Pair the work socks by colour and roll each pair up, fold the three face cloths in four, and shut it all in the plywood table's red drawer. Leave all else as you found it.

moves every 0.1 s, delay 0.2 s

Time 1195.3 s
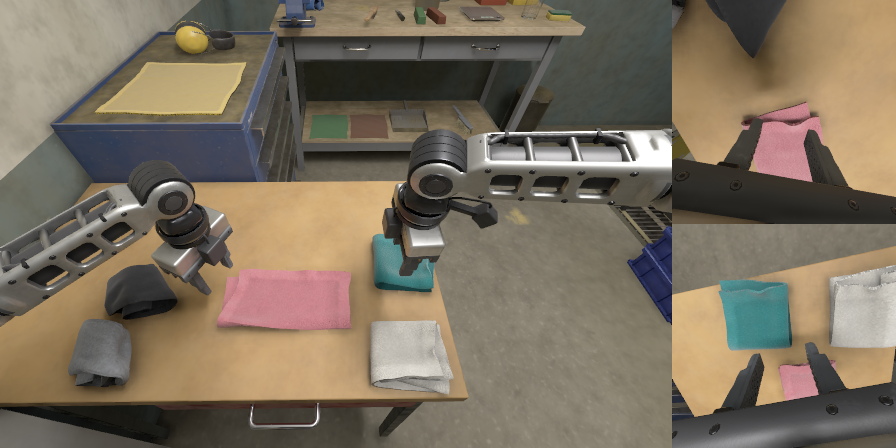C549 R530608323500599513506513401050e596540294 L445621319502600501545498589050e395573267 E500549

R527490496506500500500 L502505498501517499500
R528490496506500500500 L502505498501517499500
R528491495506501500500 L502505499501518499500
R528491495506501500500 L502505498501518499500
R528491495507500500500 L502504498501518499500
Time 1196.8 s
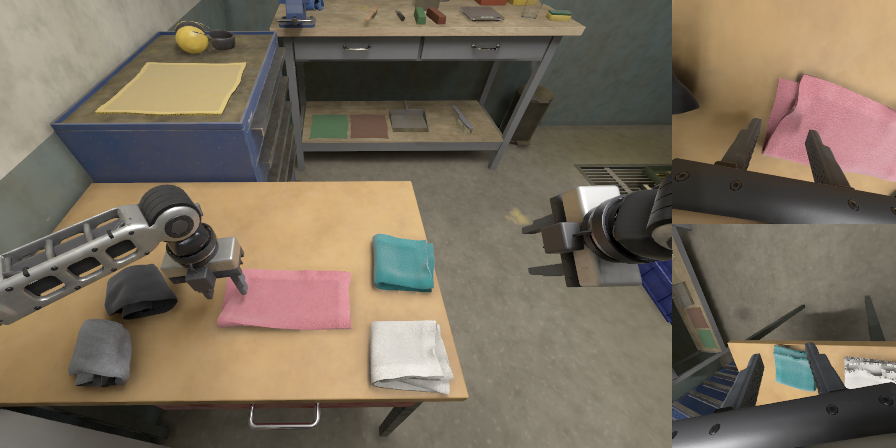C549 R575592315499588548502548412050e629533245 L449629316508600500599492508053e393570266 E500549

hold
hold
L501507500
L502515501500500499500
L502518501
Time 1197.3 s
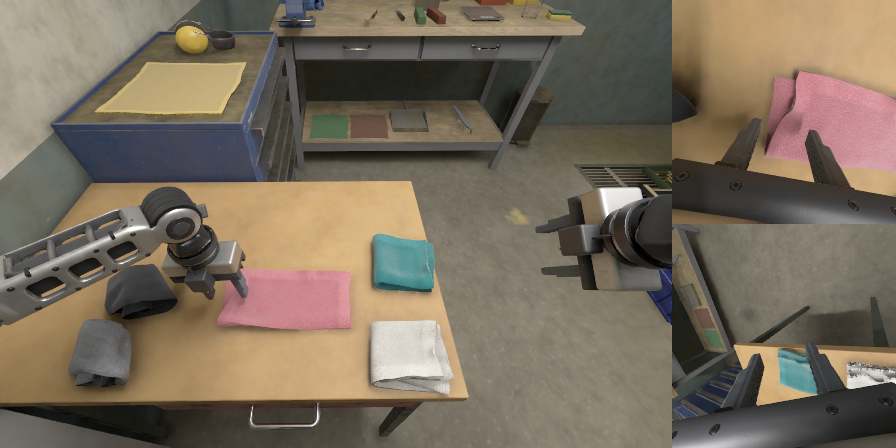C549 R578591315500587550502550414050e630532239 L449630316507600500600493503053e393570266 E500549

L502516500
L501510500501500500500
L500504500
L500501500500500500503
L500501500500500500503
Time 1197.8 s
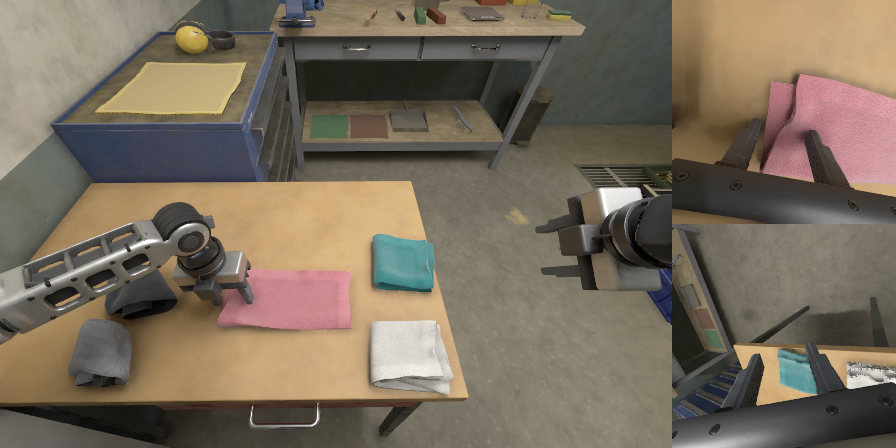C549 R578592315500587550502550413050e630532239 L450637316508600500600492502053e394573266 E500549

hold
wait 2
L501501500500499500488
L504501500
L506501500499500499488
L507501500499500497500
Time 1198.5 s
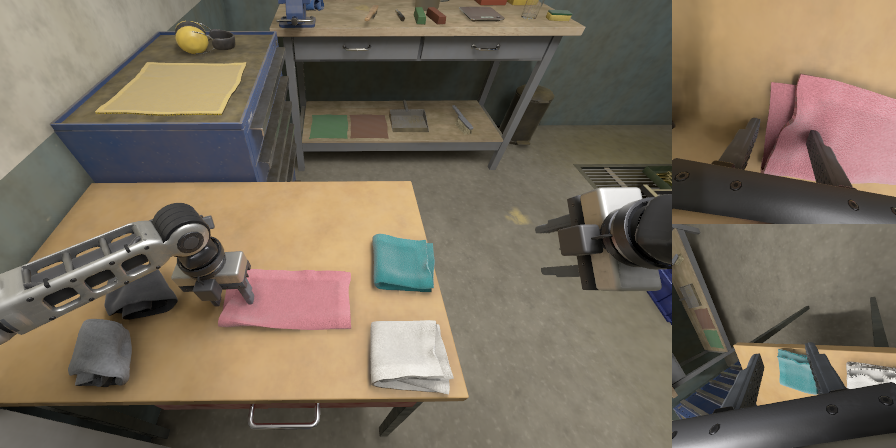C549 R578592315500587550502550413050e630532239 L450637316509600501600491503046e394573266 E500549

L506502500500500496490
L507502499500500496500
L507502499500500495490
L507502500500500495490
L505503500500500497493
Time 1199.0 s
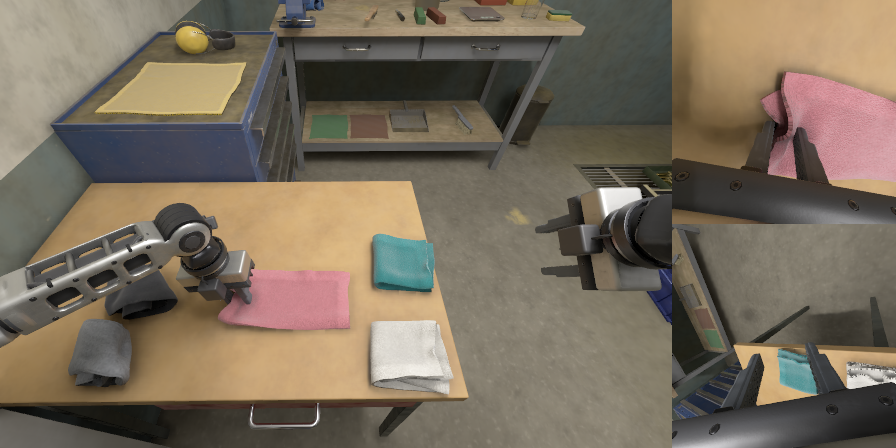C549 R578592315500587550502550413050e630532239 L453637317514599500599486503024e395574266 E500549

L503503499500500499493
L502503499499500500495
L501503499499500500495
hold
hold
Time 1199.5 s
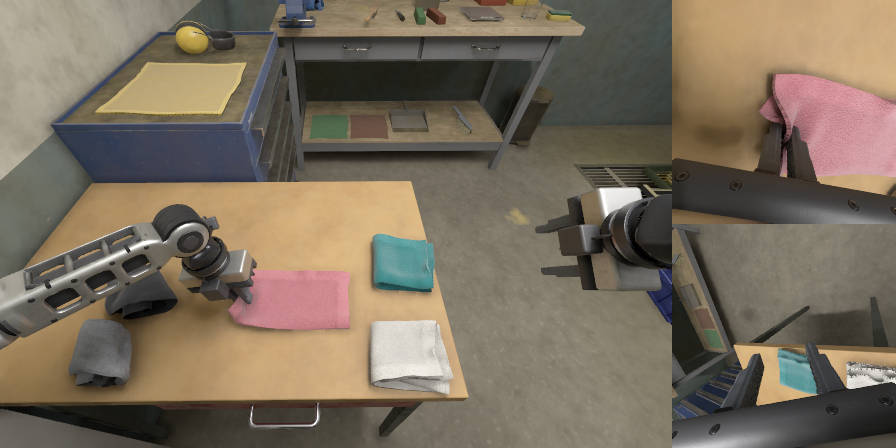C549 R578592315500587550502550413050e630532239 L455637317519598501598481503009e395574265 E500549

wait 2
L502494500500500502500
L504487499500500505500
L504484499500500506500
L505482499500500506500
L510482500500500507500
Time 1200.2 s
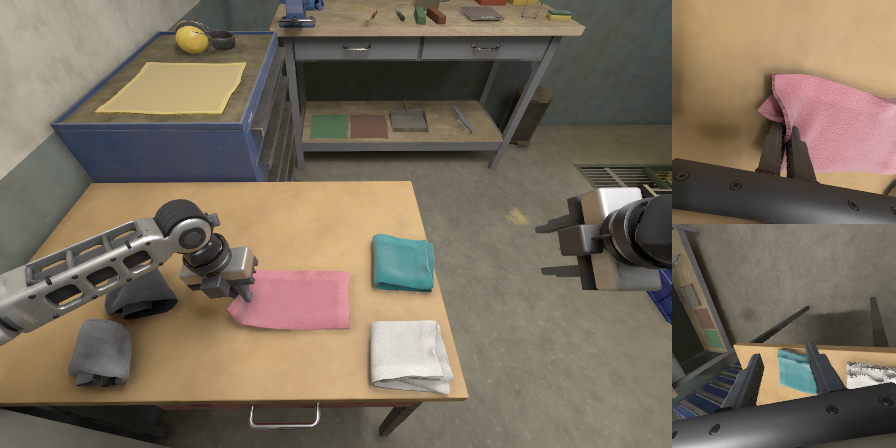C549 R578592315500587550502550413050e630532239 L456634316515599500599485503008e396573267 E500549

L517482501500501509500
L520482501500501509500
L521483501500500509500
L522487500499500509500
L522490500499500508500
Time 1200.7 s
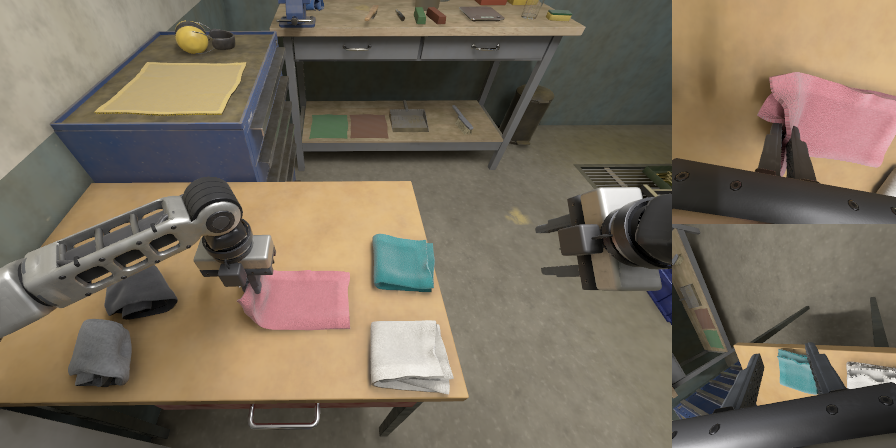C549 R578592315500587550502550413050e630532239 L463625316502600501600498502008e402573275 E500549

L523491500500500507500e526496520
L523492500500500507500e526490522
L523497500500500508500e527488522
L523502501500500508500e529488520
L523504500500500508500e531489517
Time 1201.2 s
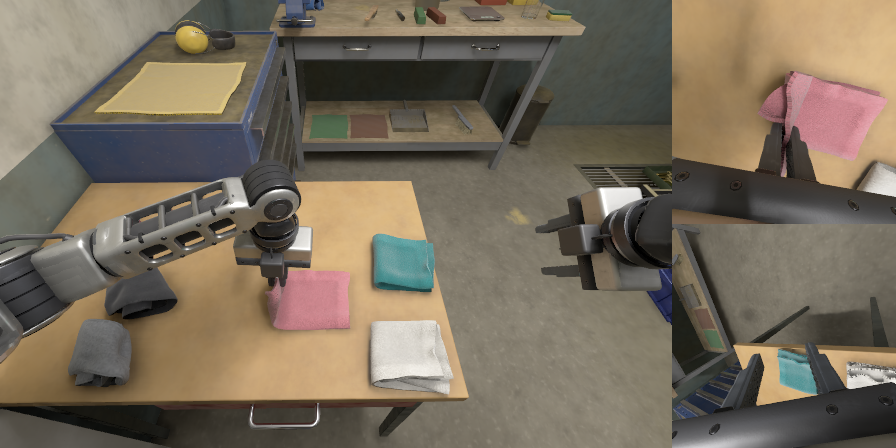C549 R578591315500587550502550413050e630532239 L475619317487599500599513502008e417571287 E500549

L521504500500500508500e530489515
L513502500500500505500
hold
hold
hold
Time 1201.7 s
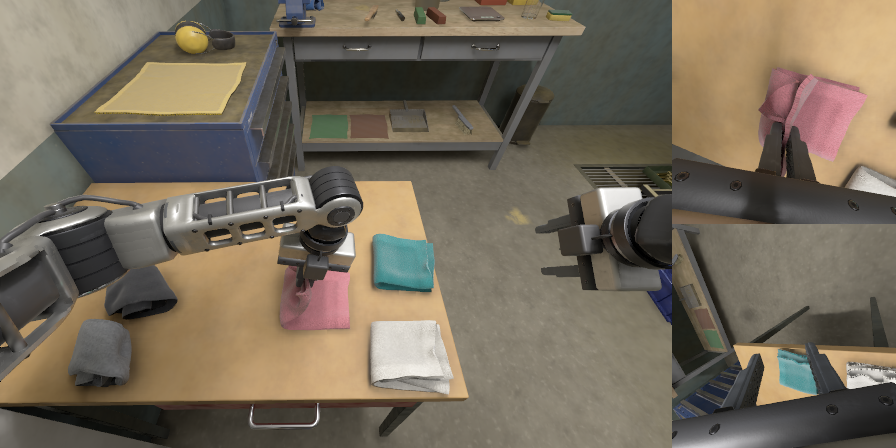C549 R578592315500587550502550413050e630532239 L486620317474597500597526503008e431566295 E500549

hold
L507505501500500504500e514495505
L513510501499500508500e528491509
L516511501499500510500e534490509
L515511501500500510500e535491506
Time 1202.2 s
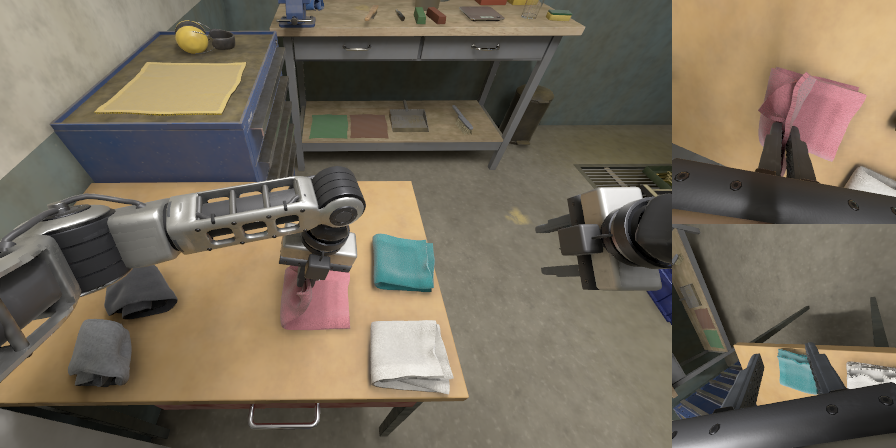C549 R578591315500587550502550413050e630532239 L487621317473596499596527503008e433565296 E500549

L512512501500500510500e532496501
L509513501500500509500
L508514500500500509500
L507512500500500509500
L504507500500501506500
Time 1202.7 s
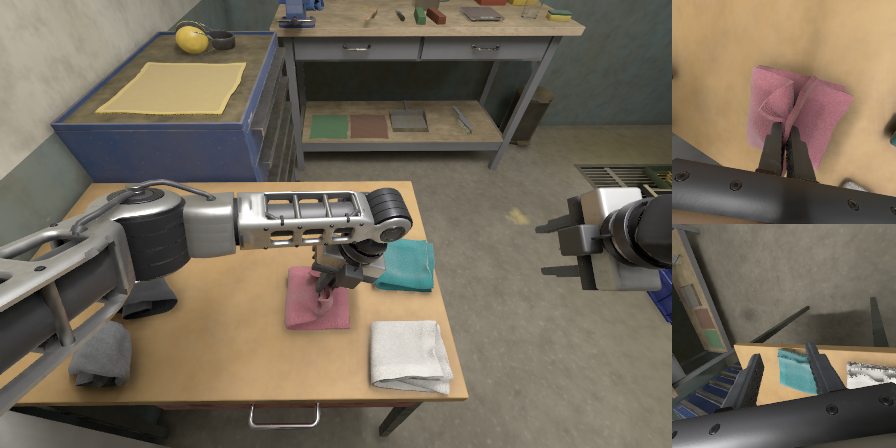C549 R578592315500587550502550413050e630532239 L494628318456590498590544502008e451563298 E500549

hold
L500501500
hold
L500500500500500500525
hold
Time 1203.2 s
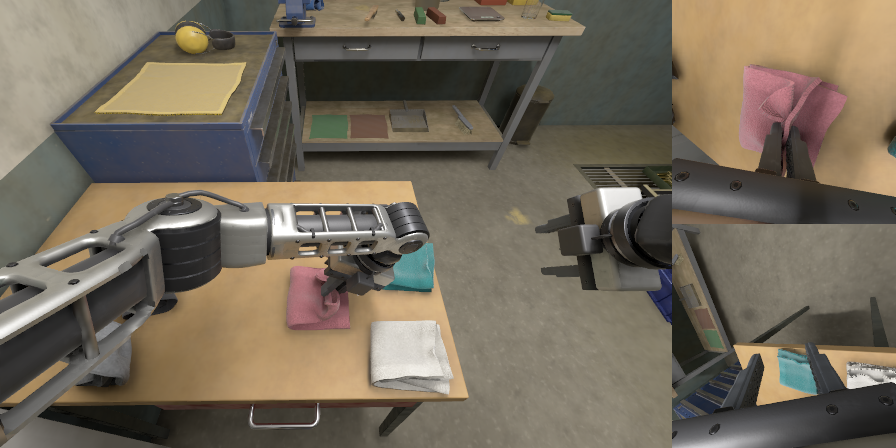C549 R578592315500587550502550413050e630532239 L496631318448586498586552502008e459564296 E500549

L500499500501499500500
hold
L501499501
L508495501
L517489500
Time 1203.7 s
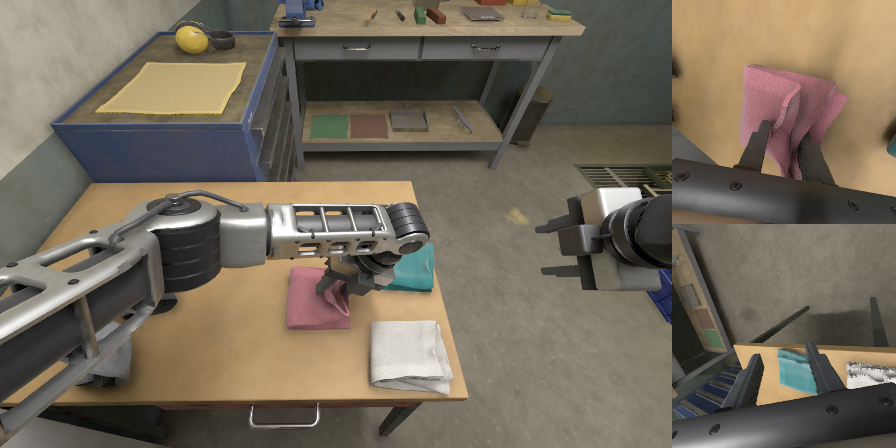C549 R578592315500587550502550413050e630532239 L496631318449586499586551503033e458564296 E500549

L522486500
L522485500500500500503
L515483498500500496500e503488504
L506482495500500490500e481485512
L499481493500500487500e469484515
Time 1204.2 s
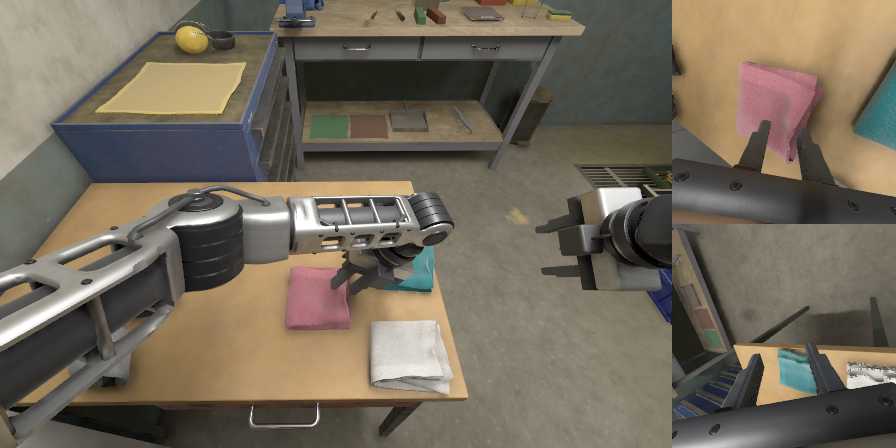C549 R578592315500587550502550413050e630532239 L504625318449586499586552503036e466561295 E500549

L499481492500500487505e468485512
L500480492500500487500e470487509
L500481492500500487500e472491506
L500487495500500491500
L500495498
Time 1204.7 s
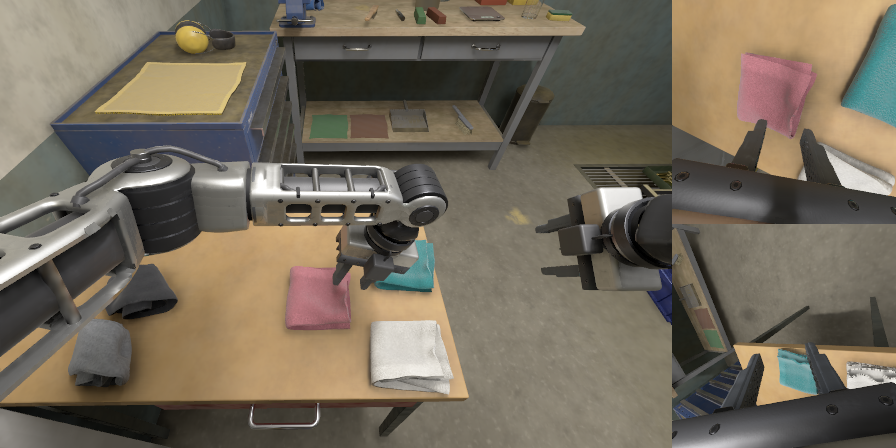C549 R578592315500587550502550413050e630532239 L506615314468595500595532503041e453553301 E500549

hold
hold
L508507513501500495504
L518513526502501490510
L522515531502501488500
